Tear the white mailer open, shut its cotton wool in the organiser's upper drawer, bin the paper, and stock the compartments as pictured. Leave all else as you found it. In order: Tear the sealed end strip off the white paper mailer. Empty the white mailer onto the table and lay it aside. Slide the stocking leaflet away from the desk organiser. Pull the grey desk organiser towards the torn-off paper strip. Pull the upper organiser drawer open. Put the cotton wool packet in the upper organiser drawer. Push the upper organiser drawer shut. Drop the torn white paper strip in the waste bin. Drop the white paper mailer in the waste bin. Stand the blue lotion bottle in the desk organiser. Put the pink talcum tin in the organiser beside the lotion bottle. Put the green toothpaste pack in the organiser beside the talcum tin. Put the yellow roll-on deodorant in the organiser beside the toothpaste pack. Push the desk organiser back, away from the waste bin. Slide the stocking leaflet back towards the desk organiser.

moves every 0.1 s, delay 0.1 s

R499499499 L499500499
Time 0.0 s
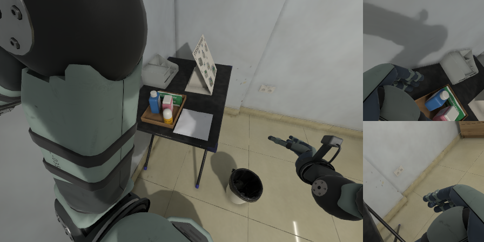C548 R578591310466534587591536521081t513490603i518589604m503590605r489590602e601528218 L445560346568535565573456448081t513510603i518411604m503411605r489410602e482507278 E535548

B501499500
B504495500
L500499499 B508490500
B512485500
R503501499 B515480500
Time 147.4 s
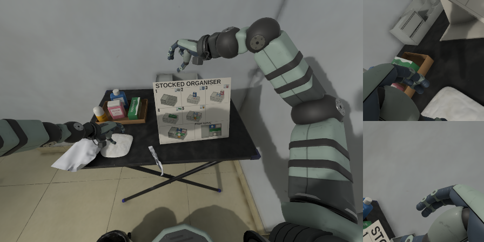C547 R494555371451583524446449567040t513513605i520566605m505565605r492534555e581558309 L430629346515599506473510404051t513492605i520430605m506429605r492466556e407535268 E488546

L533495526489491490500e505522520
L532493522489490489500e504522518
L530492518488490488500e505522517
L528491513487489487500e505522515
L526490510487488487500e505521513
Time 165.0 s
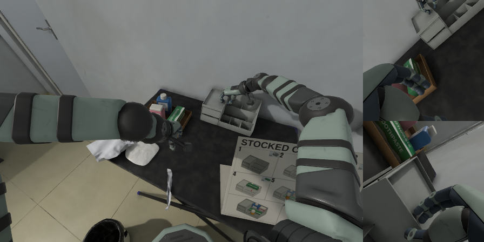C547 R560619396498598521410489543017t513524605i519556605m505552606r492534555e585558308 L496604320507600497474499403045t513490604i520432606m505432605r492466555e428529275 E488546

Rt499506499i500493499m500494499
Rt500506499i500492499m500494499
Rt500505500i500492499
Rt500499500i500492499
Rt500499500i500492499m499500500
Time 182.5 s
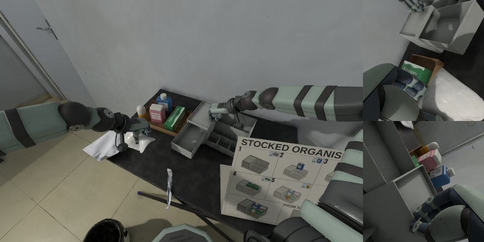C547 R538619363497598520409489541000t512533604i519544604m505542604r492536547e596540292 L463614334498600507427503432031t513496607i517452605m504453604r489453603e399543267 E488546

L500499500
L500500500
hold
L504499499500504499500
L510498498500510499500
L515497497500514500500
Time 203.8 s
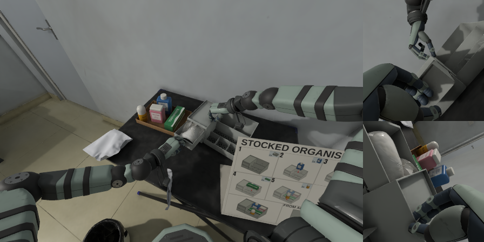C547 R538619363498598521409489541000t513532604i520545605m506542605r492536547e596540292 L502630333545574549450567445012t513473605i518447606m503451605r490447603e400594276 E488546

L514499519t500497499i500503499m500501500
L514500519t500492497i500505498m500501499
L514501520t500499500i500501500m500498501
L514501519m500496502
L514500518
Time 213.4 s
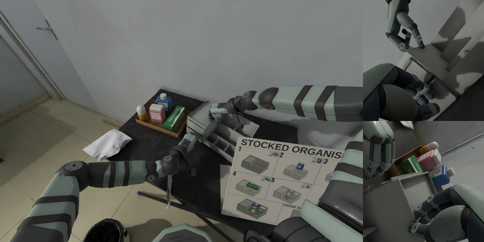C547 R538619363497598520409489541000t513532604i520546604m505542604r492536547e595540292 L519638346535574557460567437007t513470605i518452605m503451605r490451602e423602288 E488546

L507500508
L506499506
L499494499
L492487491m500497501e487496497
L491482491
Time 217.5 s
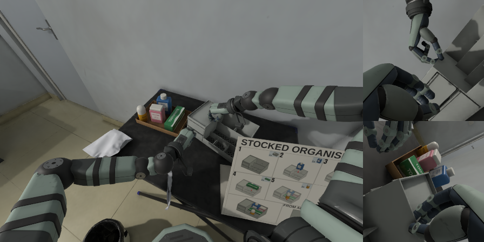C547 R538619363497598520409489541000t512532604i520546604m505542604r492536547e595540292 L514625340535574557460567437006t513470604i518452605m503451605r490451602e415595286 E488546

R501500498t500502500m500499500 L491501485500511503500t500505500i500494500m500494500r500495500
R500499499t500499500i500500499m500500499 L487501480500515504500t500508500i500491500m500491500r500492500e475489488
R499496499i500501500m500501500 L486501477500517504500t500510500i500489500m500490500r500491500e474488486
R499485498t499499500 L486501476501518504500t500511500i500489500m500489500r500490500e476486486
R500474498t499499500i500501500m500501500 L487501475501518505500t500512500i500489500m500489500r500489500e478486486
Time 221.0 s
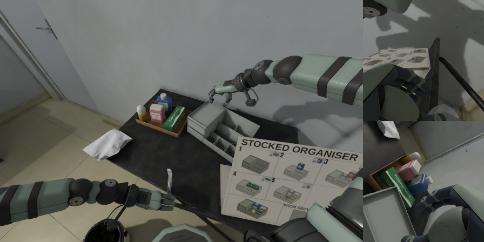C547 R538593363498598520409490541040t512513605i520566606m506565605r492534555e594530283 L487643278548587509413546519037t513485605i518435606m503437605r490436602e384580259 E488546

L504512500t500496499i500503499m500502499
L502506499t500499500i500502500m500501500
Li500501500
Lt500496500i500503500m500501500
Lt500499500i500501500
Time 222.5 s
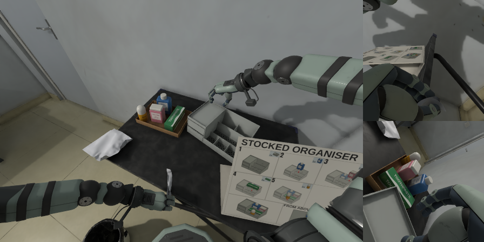C547 R538593363498598520409490541040t512513605i520566606m506565605r492534555e594530283 L489648279549587509413546519007t513471605i518453606m503452605r490449602e386583262 E488546

Lt500495500i500506499m500505500r500504500
Lt499495500i500507498m500505500r500504500
Lt499493500i500506498m500506500r500504500
Lt500493499m500506499r500505500
L498496497t500492499i499501500m500502499r500505500
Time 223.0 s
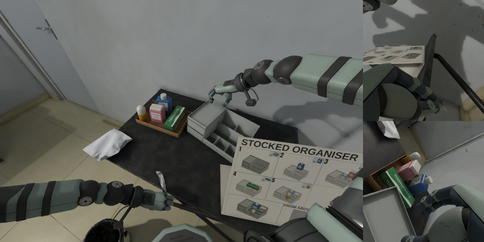C547 R538593363498598520409490541040t512513605i520566606m506565605r492534555e594530283 L489648279549587509413546519000t513468606i518458605m503458606r490456602e386583262 E488546

L493489494t500489497i499504499m501503498r500506500
L488484491t501485495i499507498m501505498
L484484490499500501500t501482494i499510496m501507497r500502500
L475486491498499502500i499510496
L462487492498499504500
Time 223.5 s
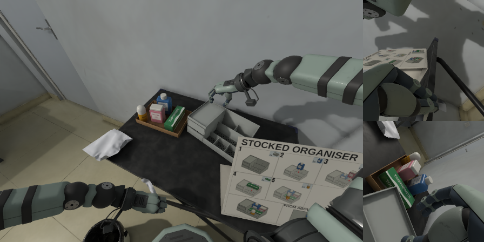C547 R538593363498598520409490541040t512513605i520566606m506565605r492534555e594530283 L483642275548588509413545519000t512467606i518458605m504459606r490462602e382579256 E488546

L453490492497499506500e483488452
L450495490496498508500t501482494e486494450
L451505489495498509500e491499458
L454517488494498510500
L458529488494498511500m500507497
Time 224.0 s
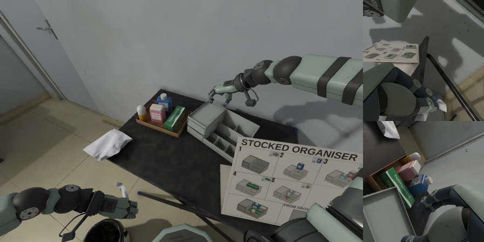C547 R538593363498598520409490541040t512513605i520566606m506565605r492534555e594530284 L457641271535593504407535513000t513467606i519458605m504459606r490462602e374575232 E488546

L463537488494498511500
L467541487494498511500
L468541486494498511500
L468541486495498511500
L468541487495498511500
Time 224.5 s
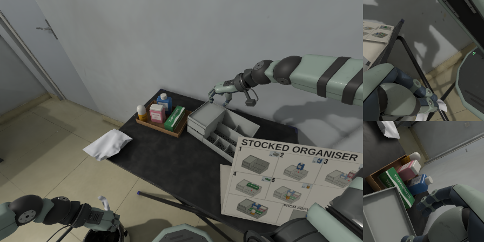C547 R538593363498598520409490541040t512513605i520566606m506565605r492534555e594530283 L437662264517598494402517506000t512467606i519458605m503459607r490462602e374577227 E488546

L468541487495498510500
L468542487495498510500
L468541487495498511500
L468541488494497511500e504512515
L468541487494497511500
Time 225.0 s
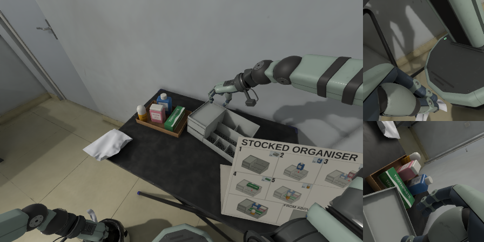C547 R538593363498598520409490541040t512513605i520566606m506565605r492534555e594530283 L419685257498599485400498501000t512467606i519459605m503459607r490462602e375580233 E488546

L468541487495498511500
L467540488495498511500
L468540488495498510500
L470542488496498510500
L473545490496498510500
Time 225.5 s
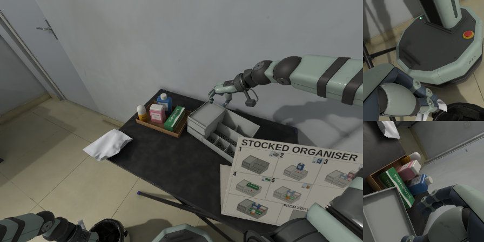C547 R538593363498598520409490541040t512513605i520566606m506565605r492534555e594530283 L401708250480594474402479498000t512467606i519459605m503459607r490462602e378591244 E488546

L477547492496498509500
L484549495497498507500
L490549497498499506500
L495548499499500505500
L498543500499499503500
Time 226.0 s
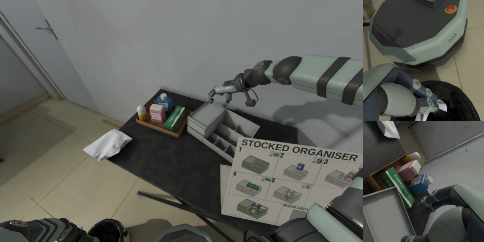C547 R538593363498598520409490541040t512513605i520566606m506565605r492534555e594530283 L392735246469589467406466497000t512467606i519459605m503459607r490462602e391613252 E488546

L500531501500499502500
L499521501500500502500
L498516501e533531485
L500509501e523521487
Le509507495
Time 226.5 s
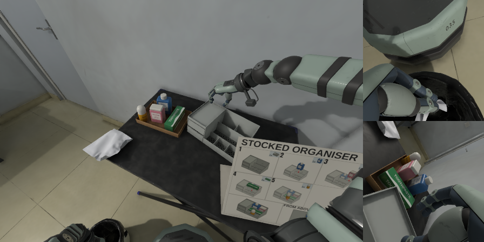C547 R538593363498598520409490541040t512513605i520566606m506565605r492534555e594530283 L392749246467588465407464496000t512467606i519459605m503459607r490462602e411636247 E488546

L499499500501500501500e502500500
Le500499501
hold
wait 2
L500499500
L501500500
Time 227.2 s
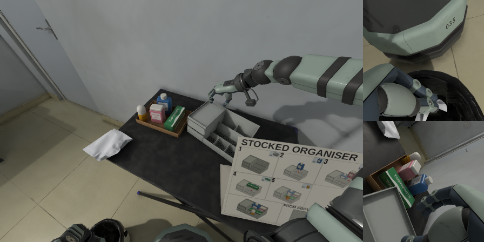C547 R538593363498598520409490541040t512513605i520566606m506565605r492534555e594530283 L392750246467588465407463496000t512467606i519459605m503459607r490462602e413638245 E488546

L506503499
L510505498
L511506498
L511506498
L507503498
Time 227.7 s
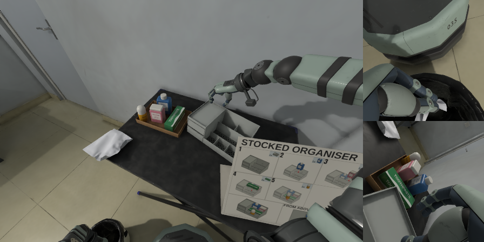C547 R538593363498598520409490541040t512513605i520566606m506565605r492534555e594530283 L395752246467588465407463496000t512467606i519459605m503459607r490462602e416640244 E488546

hold
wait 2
Li498507497
L500499500t501492498i500496501m500500499r500502498
Lt500513501i501478503m500487502r502509489
Lt500534500i502460501m501464502r503511471
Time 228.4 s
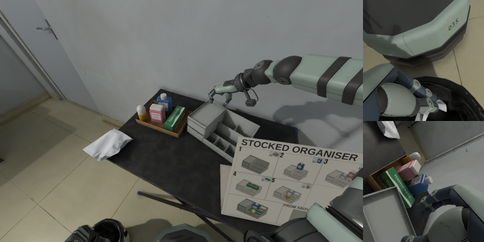C547 R538593363498598520409490541040t512513605i520566606m506565605r492534555e594530283 L397753245467588465407463496000t512467606i518458605m503459607r490462602e417641243 E488546

Lt501540498i501460499m501456499r501503461
Lm502467497r500496470
Lt500517496
Li501493498m501494498
Lr500498497
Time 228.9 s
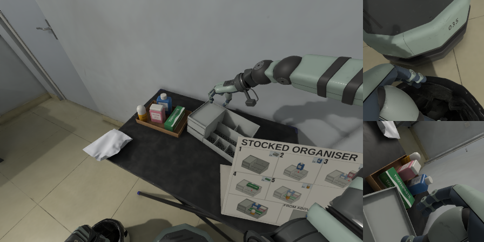C547 R538593363498598520409490541040t512513605i520566606m506565605r492534555e594530283 L397753246467588465407463496080t513506604i519415606m504413606r492468559e417641243 E488546

hold
hold
L500494504500501500500t500492501i500503501m500503500e479483516
L499487504500500500500t500489502i500507501m500506500
L497482501t500487501i500510501m500509500
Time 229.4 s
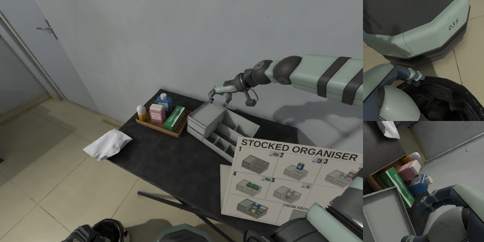C547 R538593363498598520409490541040t512513605i520566606m506565605r492534555e594530284 L397752247466588466407463497081t512509604i520412605m505411605r492466556e414638246 E488546

L499483502t500488500i500510500m501510500
L498478506502498498500t500495500i500510500m501511500
L496468511506495495500t500497500i500503500m500505500e472464512
L494464515509492492500t500498500i500503500m500505500e469462504
L495469516511490490500t500497500i500499500m500501500
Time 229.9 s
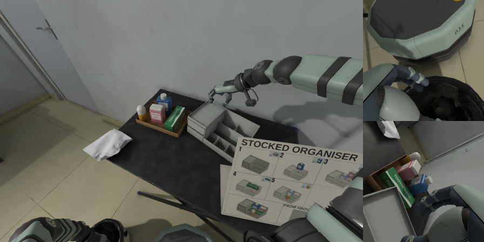C547 R538593363498598520409490541040t512513605i520566606m506565605r492534555e594530283 L395740250470590468406466492056t513495605i520427606m506426605r492466556e399621256 E488546

L495474515512490490500t500493500i500502500m500502500r500500499
L494476515512490490500t500499500i500501500m500502500r499500500
L494476515512490490500t500499500i500500499
L495476515513490490500t500502500i500502500
L495476515513490489500
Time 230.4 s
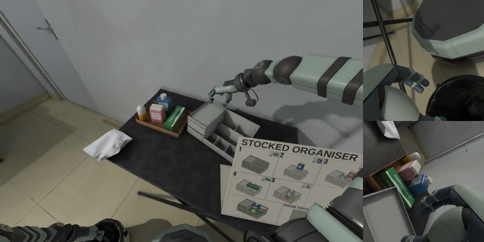C547 R538593363498598520409490541040t512513605i520566606m506565605r492534555e594530283 L393725260492599485406487469050t513490605i520428606m505429605r491466555e386608248 E488546

L495477514512490489500
L495477515512490490500
L495477515512490490500
L494476515512490490500
L495476515513490490500
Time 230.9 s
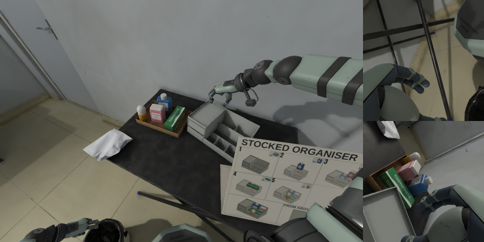C547 R538593363498598520409490541040t512513605i520566606m506565605r492534555e594530283 L390713269512599509414515451050t512491605i520430606m505429605r491466556e381606236 E488546

L495477515513490491500
L496477515512489490500
L496476516512489490500
L496474517513490490500
L497472519513490490500
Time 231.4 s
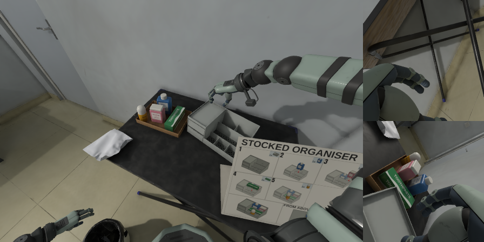C547 R538593363498598520409490541040t512513605i520566606m506565605r492534555e594530284 L388700279525590535430542442050t512491605i520430606m505429605r491466556e382610226 E488546

L499470520513490490500
L500467523513490490500
L501465525513490490500
L501462526512489490500
L502459528512489490500
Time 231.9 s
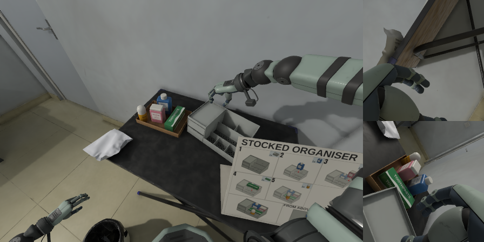C547 R538593363498598520409490541040t512513605i520566606m506565605r492534555e594530284 L386683292532574560451567443050t512491605i520430606m505429605r491466556e384613222 E488546

L503457529513490491500
L503457530513490491500e496492498
L504457530512490490500
L504457530512490490500
L503460527511491492500
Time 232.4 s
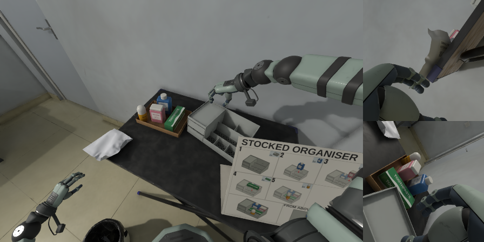C547 R538593363498598520409490541040t512513605i520566606m506565605r492534555e594530283 L387659308529552580476585453050t512491605i520430606m505429605r491466556e381608221 E488546

L503468522509493494500
L503478514506496495500
L502490506503498498500
hold
hold
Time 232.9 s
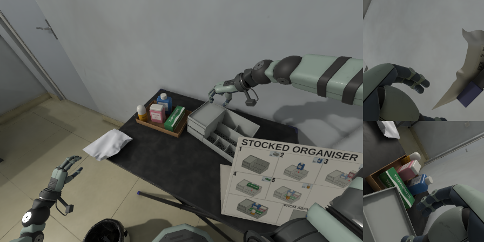C547 R538593363498598520409490541040t512513605i520566606m506565605r492534555e594530283 L388644319525538589490593464050t512491605i520430606m505429605r491466556e380607223 E488546

hold
hold
L503499507t500498500i500502500m500503500
L505499515t500496500i500504500m500505500
L506499518t500496500i500504500m500505500
L507499518500500500500t500496500i500505500m500505500
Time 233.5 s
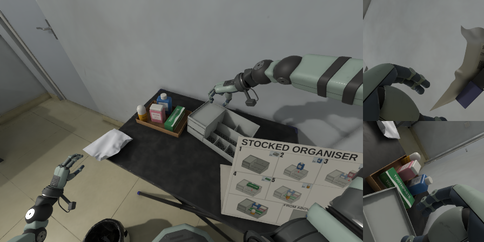C547 R538593363498598520409490541040t512513605i520566606m506565605r492534555e594530283 L389644322525538589490593464046t513490605i520431606m505432605r491466556e381608225 E488546

L507499518t500496500i500506500m500505500
L506499518t500496500i500506500m500505500
L506499517t500496500i500506500m500505500
L505499514t500496500i500507500m500505500
L503499508t500495500i500507500m500505500
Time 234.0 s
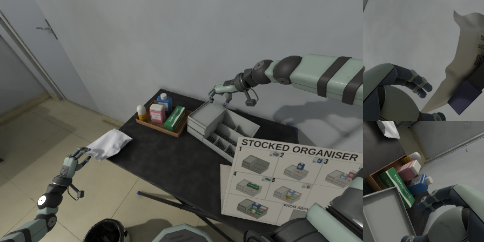C547 R538593363498598520409490541040t512513605i520566606m506565605r492534555e594530283 L392644332525538589490593464032t513484605i520440606m505439605r491466556e383610231 E488546

Lt500495500i500507500m500505500
Lt500495500i500507500m500505500
Lt500495500i500507500m500506500
Lt500495500i500507500m500506500
Lt500494500i500507500m500506500
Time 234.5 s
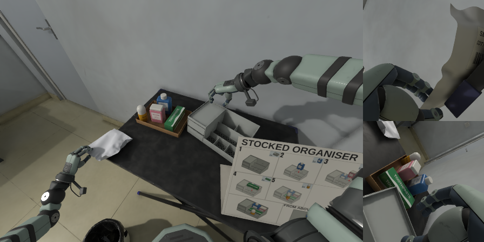C547 R538593363498598520409490541040t512513605i520566606m506565605r492534555e594530283 L393644335525538589490593464016t513477605i520451606m505447606r491466556e383611232 E488546

Lt500494500i500508499m500506500
Lt500494500i500507498m500506500
Lt500494499m500506499
Lt500494499m500506499
Lt500493499i499502499m500506499
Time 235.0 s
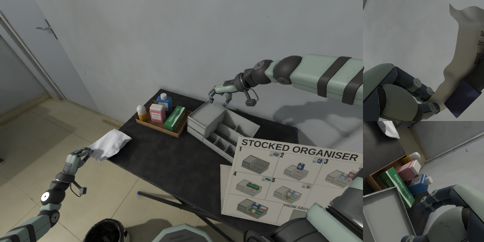C547 R538593363498598520409490541040t512513605i520566606m506565605r492534555e594530283 L393644335525538589490593464000t513470605i521460605m505457606r491466556e383611232 E488546

L500498498m500504500
L498492494t500495499i498504499m499502499
L496485488t500490497i498506498m499504497r501500498e493489487
L494482485t501486495i497508497m499506496
L493483483499500500500t501485494m499507496r500500497
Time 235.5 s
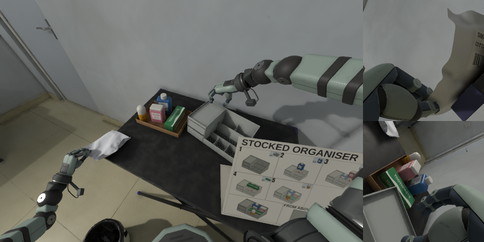C547 R538593363498598520409490541040t512513605i520566606m506565605r492534555e594530283 L392641332525538589490593464000t513469605i521461605m505459606r491466555e381608229 E488546

L492485478497499502500
L490488470494498503500r500500498
L487491462491497505500r500500498
L485492456489496506500r500500498
L484494454488496506500r500500498
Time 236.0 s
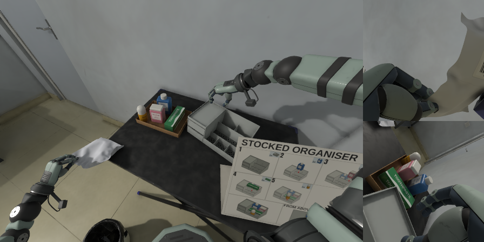C547 R539593363498598520409490541040t512513605i520566606m506565605r492534555e594530283 L386635318520546586487589455000t512468605i521461604m505460605r492466551e376593217 E488546

L485497454488497507500r500500498
L487503456487497507500r500499498
L489511459486496508500r500499498
L492520465485495508500e504475492
L496528471485495508500r500499499e502485499
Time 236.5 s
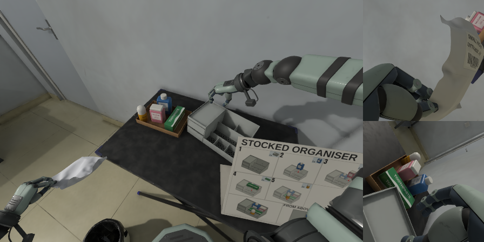C547 R538593363498598520409490541040t512513605i520566606m506565605r492534555e594530284 L378636294506568573480573434000t512467605i521461605m505460605r492466548e376571204 E488546

L499537476485496508500
L501543479485496508500r500499499
L502545481485495508500
L503546482485495508500t501487496
L503546483485495508500
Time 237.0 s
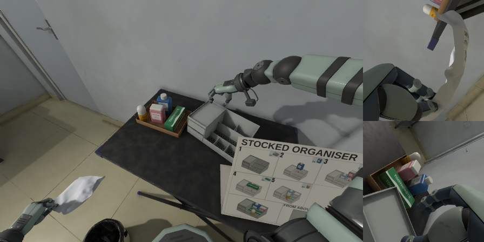C547 R538593363498598520409490541040t512513605i520566606m506565605r492534555e594530284 L377657281489585551478548415000t512467604i522461605m505460605r492464547e376570204 E488546

L503546483485495508500
L502546483485495508500
L502546483485495509500
L502546483485495509500
L503546483485495508500
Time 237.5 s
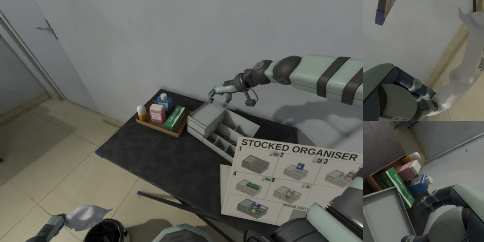C547 R538593363498598520409490541040t512513605i520566606m506565605r492534555e594530284 L378684271472593524481519404000t512466605i522460605m505459606r492464547e375582208 E488546

L503546483485495508500
L502544484485496508500e506532508
L502536487488496506500
L502526489491497504500
L501513495
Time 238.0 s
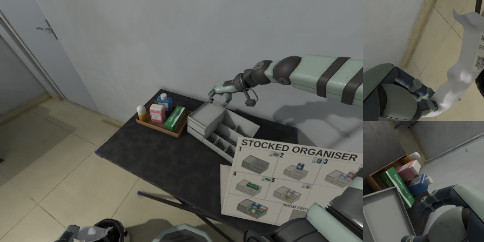C547 R538593363498598520409490541040t512513605i520566606m506565605r492534555e594530284 L378708261458591496489490401000t512466605i522460605m505459606r492464547e378598212 E488546

L501503498499499501500
hold
L501499500
hold
hold
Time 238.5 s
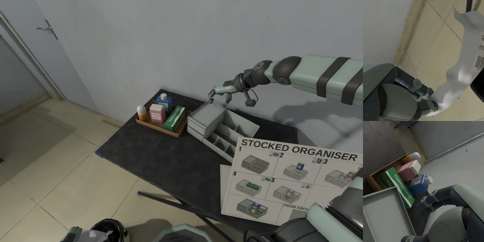C547 R538593363498598520409490541040t512513605i520566606m506565605r492534555e594530284 L379712260456590491491486401000t512466605i522460605m505459606r492464547e378601213 E488546

hold
hold
hold
hold
hold
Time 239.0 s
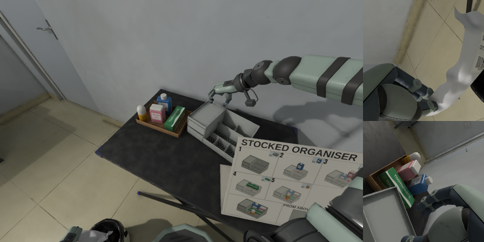C547 R538593363498598520409490541040t512513605i520566606m506565605r492534555e594530284 L379712260457590492491486401000t512466605i522460605m505459606r492464547e378601213 E488546

hold
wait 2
L500501498499500500500
L502505493496500499500
L504511489493500498500
L504516488492500498500
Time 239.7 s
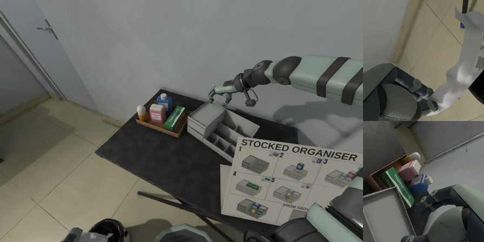C547 R538593363498598520409490541040t512513605i520566606m506565605r492534555e594530284 L379713258457590488491482402000t512466605i522460605m505459606r492464547e378601214 E488546

L503521490493500498500
L501528494
L501536498
L501540499e518536507
L500540500e522537507
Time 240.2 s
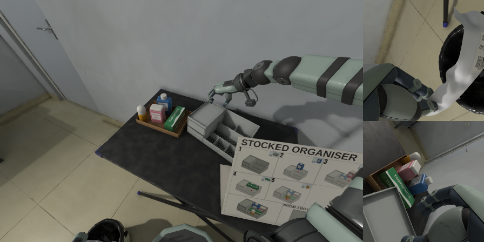C547 R538593363498598520409490541040t512513605i520566606m506565605r492534555e594530284 L380729254460589481490475404000t512466605i522460605m505459606r492464547e382611217 E488546

L500539499e525536509
L500538500e529536510
L500533500
L499525500
L499513500
